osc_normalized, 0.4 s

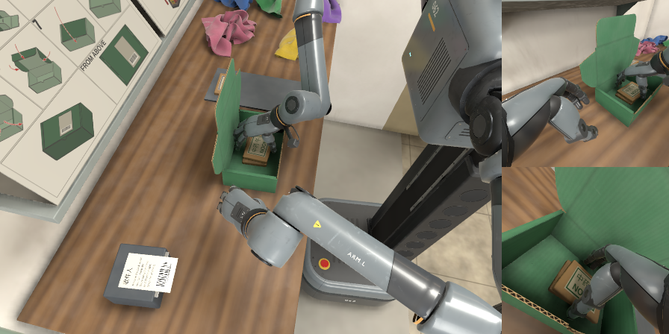R 463 -20 37, 1 -10 -100, 100 -6 2, 90, tips 17 -7 124, 29 101 125, 6 99 125, -17 99 121. L 453 227 138, -19 -47 -86, -91 41 -3, 47, tips 17 -15 124, 26 -79 125, 6 -78 124, -15 -79 121. Base. Camera 424 581 808, 5 -56 -83, -99 -11 2

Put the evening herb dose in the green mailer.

[-0.086, -0.154, 0.429, 0.004, -0.004, -0.001, -0.86, 0.000, 0.000, 0.000, 0.000, 0.000, 0.000, 0.000, 0.000, 0.000, 0.000, 0.000, 0.000, 0.000, 0.000, 0.000, 0.000, 0.000, 0.000, 0.02, 0.000, 0.000, 0.000, 0.000, 0.000, 0.000, 0.000, 0.000, 0.000, 0.000, 0.000, 0.000, 0.000, 0.000, 0.000]
